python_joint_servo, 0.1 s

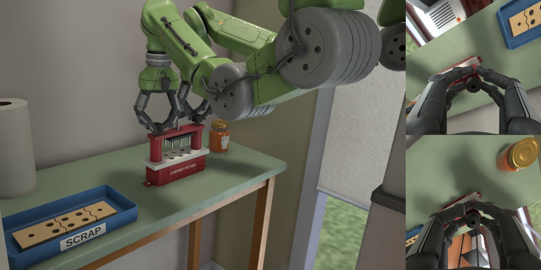R joints -24 -13 83 36 129 135 -87, 479 -20 973, 0 0 -100, -49 -87 1, 0, tips 18 -8 143, 18 5 142, -18 19 146, -18 -21 146. L joints -9 -25 72 68 112 157 2, 446 142 973, 0 0 -100, 48 88 0, 1, tips 18 11 142, 18 -6 141, -18 -20 146, -18 21 146. Torso joints 777. Base. Camera -201 660 1246, 65 -68 -33, -71 -70 6
right.servo_j([-0.421, -0.224, 1.441, 0.636, 2.257, 2.359, -1.525])
right.gripper.move(0.000)
right.move_thumb(0.018, -0.008, 0.143)
right.move_index(0.018, 0.005, 0.142)
right.move_middle(-0.018, 0.019, 0.146)
right.move_ring(-0.018, -0.021, 0.146)
left.servo_j([-0.151, -0.428, 1.261, 1.195, 1.955, 2.744, 0.033])
left.gripper.move(0.001)
left.move_thumb(0.018, 0.011, 0.142)
left.move_index(0.018, -0.006, 0.141)
left.move_middle(-0.018, -0.020, 0.146)
left.move_ring(-0.018, 0.021, 0.146)
torso.move(0.777)
base.move(0.000, 0.000, 0.000)

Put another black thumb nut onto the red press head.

right.servo_j([-0.419, -0.230, 1.444, 0.640, 2.257, 2.359, -1.526])
right.gripper.move(0.011)
right.move_thumb(0.018, -0.014, 0.145)
right.move_index(0.018, 0.014, 0.145)
right.move_middle(-0.018, 0.014, 0.144)
right.move_ring(-0.018, -0.016, 0.145)
left.servo_j([-0.154, -0.425, 1.254, 1.198, 1.956, 2.741, 0.037])
left.move_thumb(0.019, 0.011, 0.143)
left.move_middle(-0.018, -0.005, 0.141)
left.move_ring(-0.018, 0.006, 0.141)
